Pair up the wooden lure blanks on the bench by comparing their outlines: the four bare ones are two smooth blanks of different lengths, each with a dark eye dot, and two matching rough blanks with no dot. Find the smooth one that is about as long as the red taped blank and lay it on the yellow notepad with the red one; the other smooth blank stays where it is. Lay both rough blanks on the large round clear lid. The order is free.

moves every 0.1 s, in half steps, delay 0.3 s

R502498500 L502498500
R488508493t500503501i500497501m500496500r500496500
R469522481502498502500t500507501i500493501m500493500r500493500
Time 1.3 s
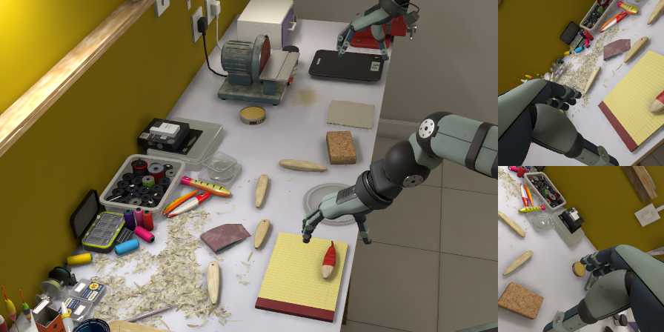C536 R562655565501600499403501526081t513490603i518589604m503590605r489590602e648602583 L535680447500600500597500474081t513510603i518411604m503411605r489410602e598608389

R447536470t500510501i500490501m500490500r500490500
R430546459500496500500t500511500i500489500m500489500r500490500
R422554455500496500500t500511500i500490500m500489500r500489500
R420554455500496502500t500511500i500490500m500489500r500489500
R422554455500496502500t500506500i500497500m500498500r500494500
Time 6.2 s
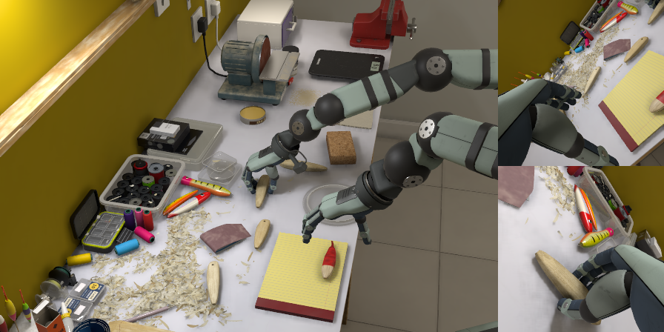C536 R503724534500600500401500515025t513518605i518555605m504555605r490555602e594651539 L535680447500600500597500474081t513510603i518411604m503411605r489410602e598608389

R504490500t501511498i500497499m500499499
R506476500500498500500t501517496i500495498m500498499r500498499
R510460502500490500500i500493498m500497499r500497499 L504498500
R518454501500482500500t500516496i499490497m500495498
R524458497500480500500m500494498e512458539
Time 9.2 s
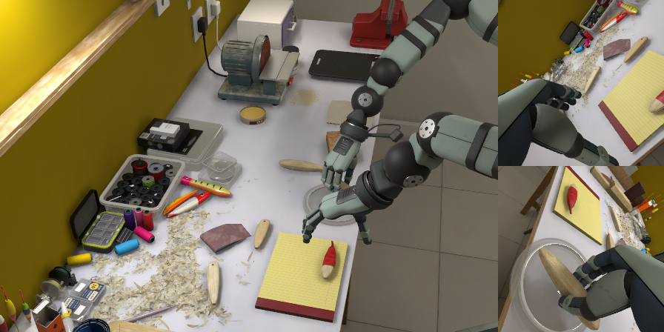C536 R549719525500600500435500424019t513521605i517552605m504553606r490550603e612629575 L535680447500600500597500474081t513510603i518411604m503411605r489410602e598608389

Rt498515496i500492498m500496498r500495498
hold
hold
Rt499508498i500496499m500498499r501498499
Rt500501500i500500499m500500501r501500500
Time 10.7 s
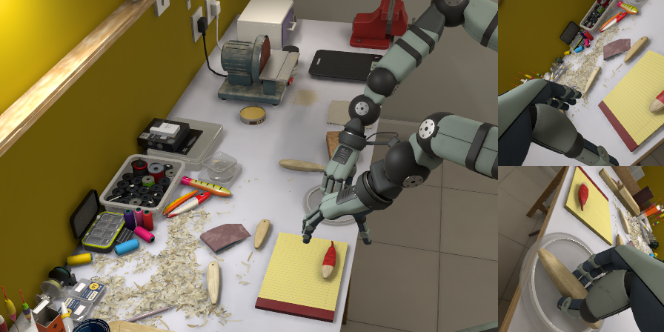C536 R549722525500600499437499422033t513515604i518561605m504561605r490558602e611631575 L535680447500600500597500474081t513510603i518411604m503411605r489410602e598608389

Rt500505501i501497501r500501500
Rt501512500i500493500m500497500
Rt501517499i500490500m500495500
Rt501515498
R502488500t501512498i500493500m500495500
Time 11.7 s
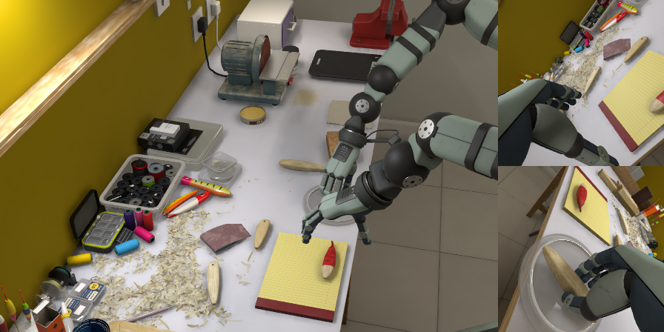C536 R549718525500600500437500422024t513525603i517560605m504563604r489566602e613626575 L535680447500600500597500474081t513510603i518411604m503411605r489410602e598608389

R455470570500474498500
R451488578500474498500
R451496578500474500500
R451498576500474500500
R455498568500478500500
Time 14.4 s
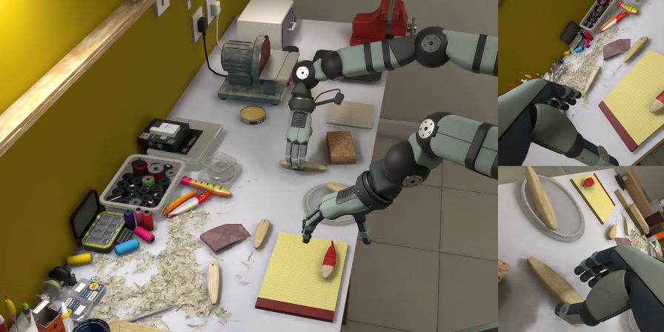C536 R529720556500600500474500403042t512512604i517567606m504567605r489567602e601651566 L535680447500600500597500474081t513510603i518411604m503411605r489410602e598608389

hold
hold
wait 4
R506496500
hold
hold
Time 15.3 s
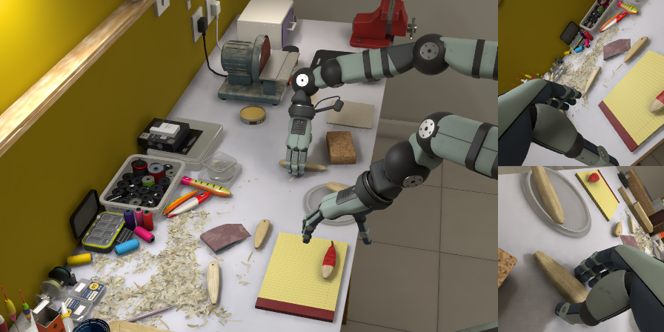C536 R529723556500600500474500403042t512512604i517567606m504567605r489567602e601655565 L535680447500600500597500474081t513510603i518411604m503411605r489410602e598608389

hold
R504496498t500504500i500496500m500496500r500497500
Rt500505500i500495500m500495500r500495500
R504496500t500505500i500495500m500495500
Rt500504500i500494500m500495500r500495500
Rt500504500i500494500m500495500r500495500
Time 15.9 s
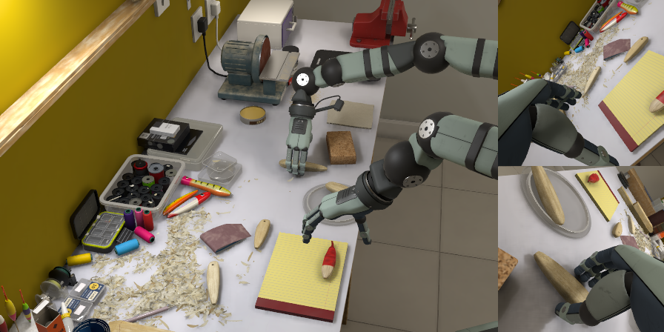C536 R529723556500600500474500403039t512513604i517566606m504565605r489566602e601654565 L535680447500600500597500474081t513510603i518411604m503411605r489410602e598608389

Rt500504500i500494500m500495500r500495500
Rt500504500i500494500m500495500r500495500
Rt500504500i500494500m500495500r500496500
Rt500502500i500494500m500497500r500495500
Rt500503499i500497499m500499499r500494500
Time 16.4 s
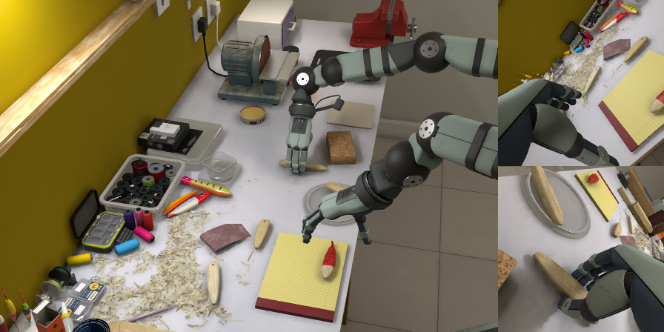C536 R529723556500600500474500403025t513520605i517557606m504557605r489558602e601654565 L535680447500600500597500474081t513510603i518411604m503411605r489410602e598608389

Rt501509498i500496498m500498499r500494500
R504496500t501515496i500494497m500497498
R504486500t501516496i500493498r500498499
R504472498i500492498m500496499r500498499
R506460494500508500500
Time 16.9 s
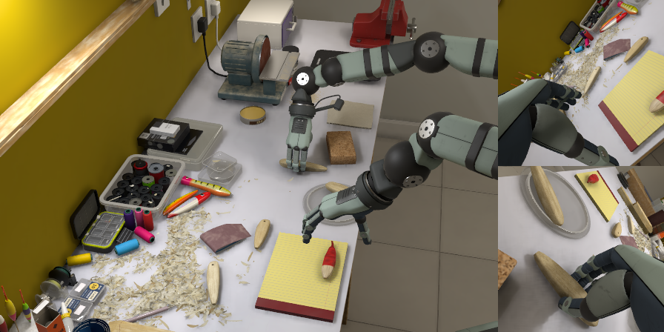C536 R529723556500600500474500403021t513520605i518554605m504555605r489552602e601654565 L535680447500600500597500474081t513510603i518411604m503411605r489410602e598608389

R509454488500518500500i499491497
R511458480500522500500
R511470474500518502500
R507484482500510500500
R504494494500504500500
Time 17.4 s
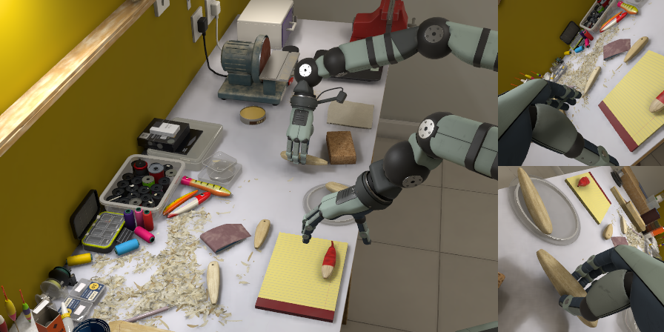C536 R530714554500600500466500406020t513521604i517554605m504554605r489552602e604641569 L535680447500600500597500474081t513510603i518411604m503411605r489410602e598608388

hold
hold
hold
Rt499515496i500492498
R507498484500502500500
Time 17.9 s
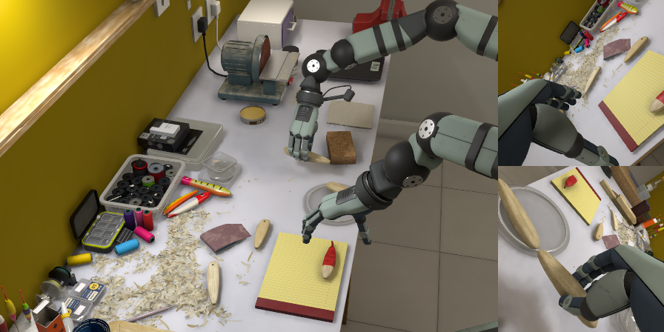C536 R531711551500600500460500408020t513521604i517553605m504554605r489552602e606637570 L535680447500600500597500474081t513510603i518411604m503411605r489410602e598608389

R516498459500506500500
R523496433500512500500e512476507
R530496413498516500500e510476504
R534496403500516500500e506472494
R532498401500516500500e501476486
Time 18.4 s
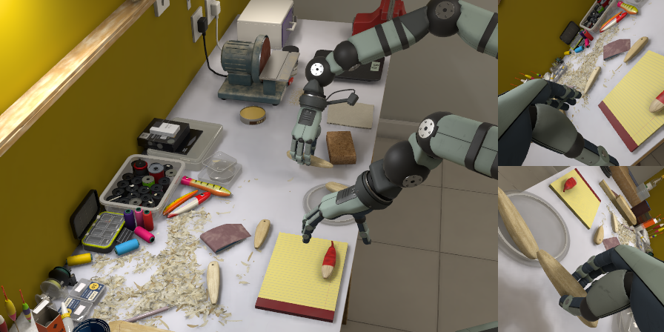C536 R533711543500600500455500411020t513521604i517554606m504554605r489552602e608633571 L535680447500600500597500474081t513510603i518411604m503411605r489410602e598608389

R528508411500516500500e493490482
R525526429500514500500
R518536453498510500500
R509540480498506502500
R502536496
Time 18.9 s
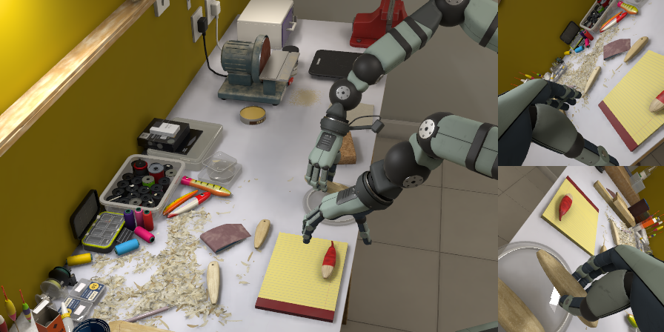C536 R541713519500600500443501418020t513521604i517554606m504554605r489552602e607628568 L535680447500600500597500474081t513510603i518411604m503411605r489410602e598608389

R502526502
R502512502500500500500
hold
hold
hold
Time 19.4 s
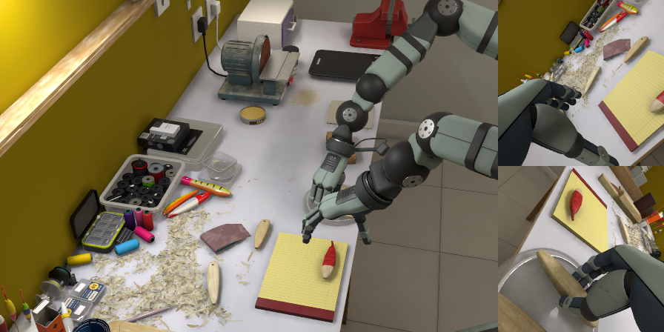C536 R542721516500600500440500420020t513521604i517554606m504554605r489552602e605633567 L535680447500600500597500474081t513510603i518411604m503411605r489410602e598608389

Rt499511497i500494498m500498499
Rt499504500i500498500m500499500r500499500
Rt500499500i500501500m500501500r500501500
hold
R502502500i500501500m500501500r500501500
Rt500499500i500501500m500501500r500502500
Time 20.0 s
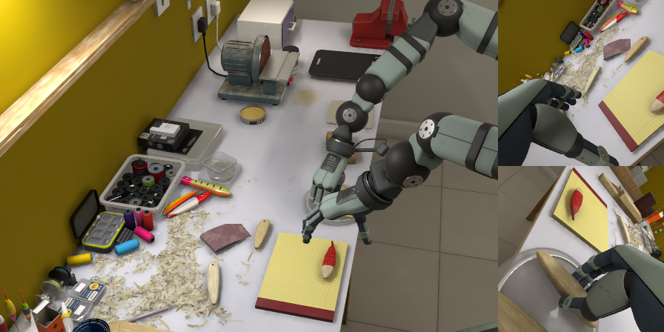C536 R542721516500600500440500420022t513520605i517554606m503555605r489552602e605633567 L535680447500600500597500474081t513510603i518411604m503411605r489410602e598608389

Rt500497500i500503500m500503500r500503500
Rt500493500i500509500m500507500r500509500
Rt500493500i500510500m500509500r500510500
Rt500496500i500507500r500509500
Rt500499500
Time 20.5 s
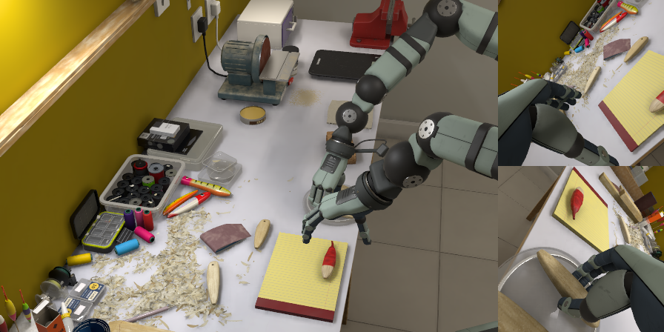C536 R542722516500600500440500420029t513517605i517558606m503559605r489557602e605633567 L535680447500600500597500474081t513510603i518411604m503411605r489410602e598608389

Rr501502500
R502494500
R502474500
R504452502500502500500
R504432502500506500500
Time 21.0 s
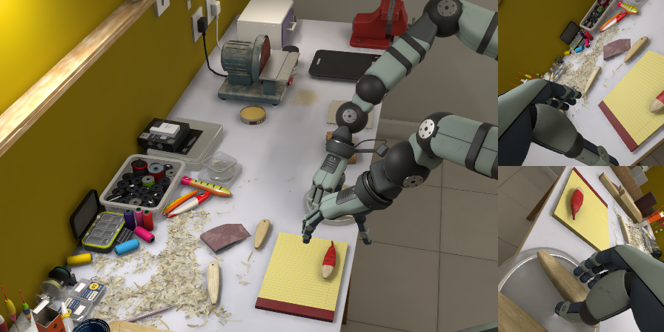C536 R542722516500600500440500420040t513513605i517565606m503565605r490565602e605633567 L535680447500600500597500474081t513510603i518411604m503411605r489410602e598608389

R508418506500512500500
R519416525500518500500
R532422545500520500500e552454538
R543436562500520500500e562464549
R551450572500522498500e570470551
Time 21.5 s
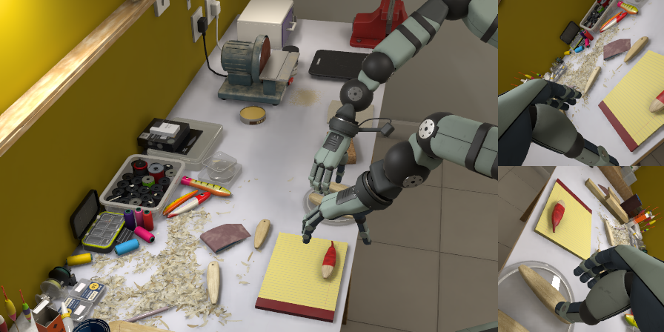C536 R543704518500600500433500425040t513513605i517565606m503565605r490565602e612621570 L535680446500600500597500474081t513510603i518411604m503411605r489410602e598608389

R555458578500522498500e574476551
R557460579500520500500e578482549
R557462579500520500500e580488545
R557462579502522500500e580494540
R555462578502522500500
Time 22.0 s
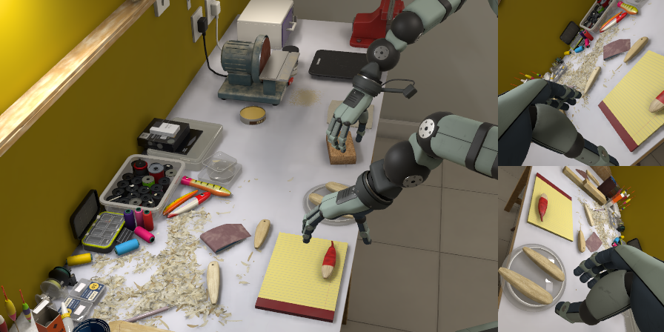C536 R556689538500600500420500440040t513513605i517565606m503565605r490565602e632613584 L535680447500600500597500474081t513510603i518411604m503411605r489410602e598608389

R555462576500522498500
R557462577500520498500
R555460576500520500500
R555460576500522500500e571540531
R553464572500520498500e557560534
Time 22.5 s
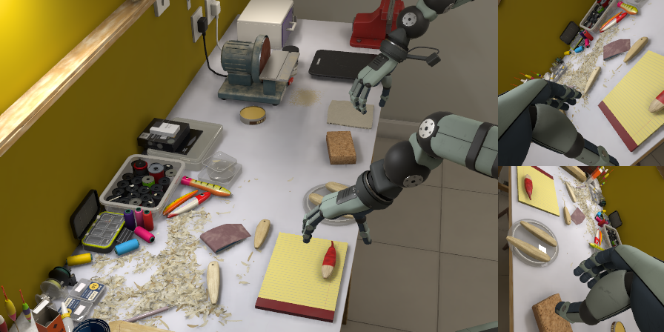C536 R571679559500600500410500457040t513513605i517565606m503565605r490565602e656613594 L535680447500600500597500474081t513510603i518411604m503411605r489410602e598608389

R545470562500518498500e539556526
R534474548502514500500e523542517
R519484527
hold
R502498498
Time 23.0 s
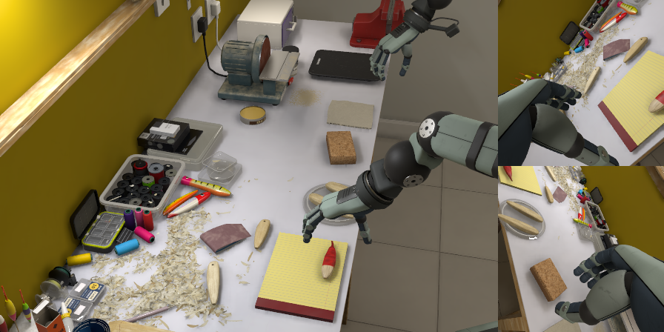C536 R583671577500600499404499473040t513513605i517565606m503565605r490565602e671626602 L535679447500600500597500474081t513510603i518411604m503411605r489410602e598608389

hold
hold
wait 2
R500500498
hold
hold
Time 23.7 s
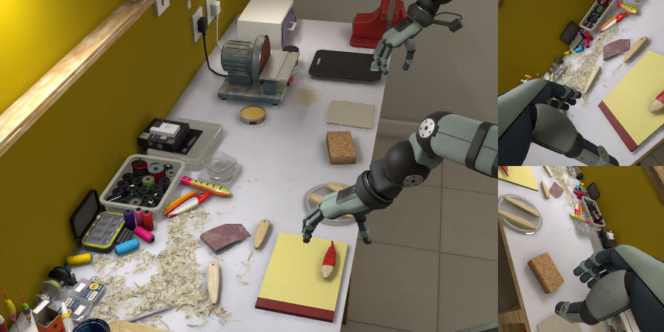C536 R584670578500600500403500474040t513513605i517565606m503565605r490565602e671627602 L535680447500600500597500474081t513510603i518411604m503411605r489410602e598608389

hold
Lm500501500
Li498500500m500513500r500507501
Li497500500m500540488r500532497
Li496500500m501547471r501553476
Li497500500m502537460r502547460
Li498500500m502516468r502525458
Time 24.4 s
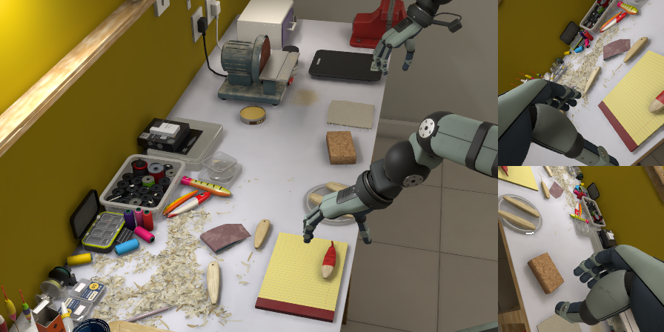C536 R584670578500600500403500474040t513513605i517565606m503565605r490565602e671627602 L535680447500600500597500474079t513510603i516411604m503426604r489420603e598608389

Lr501506474
hold
Lr500500496
L490504502500498500500t500497501i500503501
L470510509500496500500t500494501i500507501
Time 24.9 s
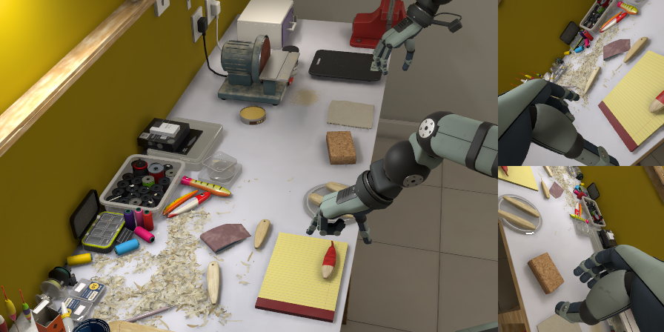C536 R584670578500600500403500474040t513513605i517565606m503565605r490565602e671627602 L535680447500600500597500474061t513510603i513411604m505463563r492467557e598608389

L447518516500492500500t500491499i500510498
L427524521500490500500t500490494i500510493
L417528524500488500500t500489489i500510489
L415530526500486500500t500489488i500509489
L415530526500486502500t500489491i500509493
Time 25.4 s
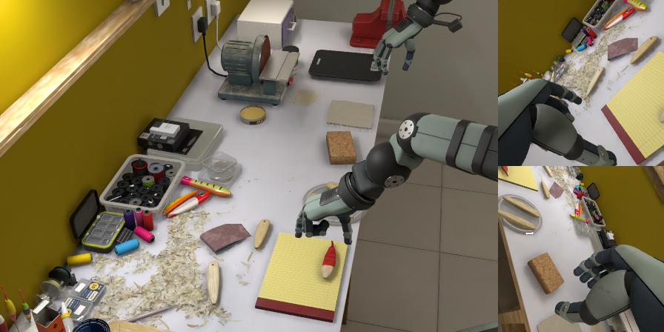C536 R584670578500600500403500474040t513513605i517565606m503565605r490565602e671627602 L524683450500600500598500480046t513501603i513423603m505463563r492467555e591608397

L415530524502488502500t501489495i501510496
R502498498 L415530524502488502500t500498500i500501500
L415532522500486502500t501489497i502511496m500500498r500499498
L415536522500486502500t500499500i500502500m500501500r500499500
L417538522500488502500t500498499i500504499
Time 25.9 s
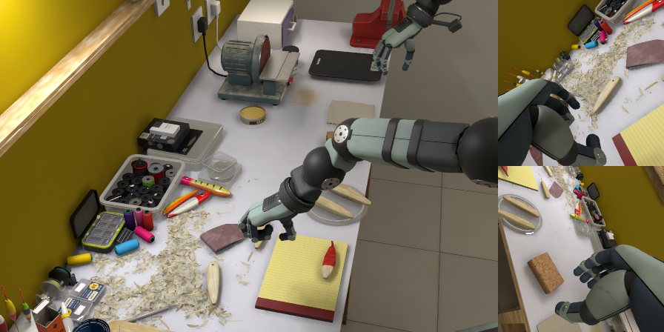C536 R584670578500600500403500474040t513513605i517565606m503565605r490565602e671627602 L503691456500600500600500490024t513486591i514436592m505463563r492467555e579614413

L429538519500488502500t500491497i501510497m500500498r500500499
L447538514500490502500t500501500i500499501m499500500r500500501
L470526507500494502500t500501500m500500501
L490510500m500500501
Lt500502501
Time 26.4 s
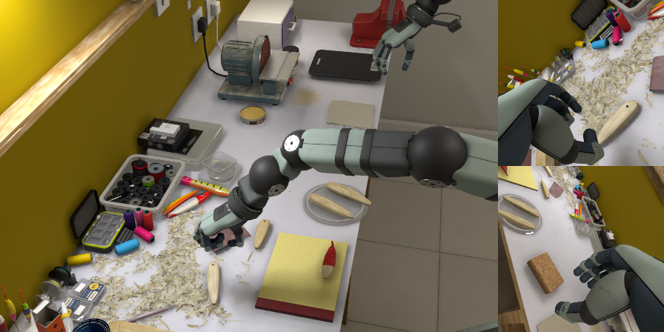C536 R584670578500600500403500474040t513513605i517565606m503565605r490565602e671627602 L480703463501600500600499503011t514478589i515446589m505463561r492466554e569636440

hold
L502498496
hold
hold
hold
hold
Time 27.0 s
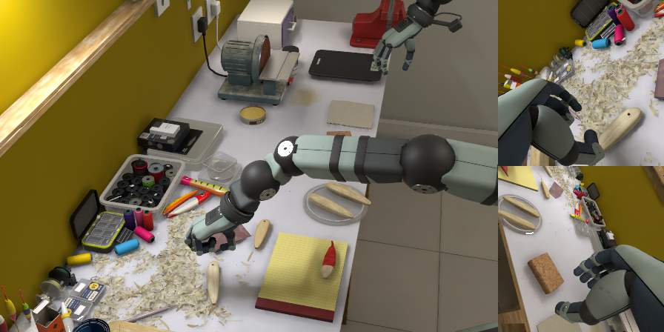C536 R584670578500600500403500474040t513513605i517565606m503565605r490565602e671627602 L478704463500600500600500504018t514482591i514439592m505463562r492466556e568640442

L506496494
hold
hold
hold
L500522496502500500500
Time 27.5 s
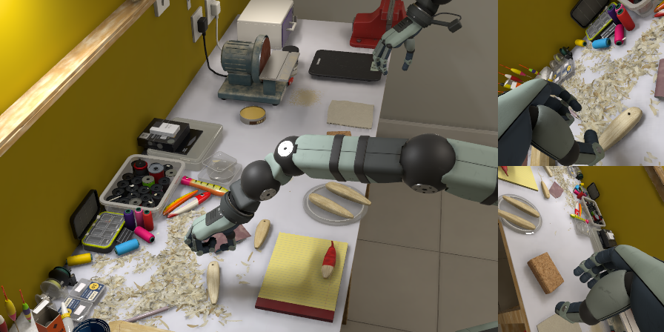C536 R584670578500600500403500474040t513513605i517565606m503565605r490565602e671627602 L479704463500600499600500504018t514482591i514439592m505463562r492466556e568639441

L498548496
L498558494
L500556496
L502548496
L504538498
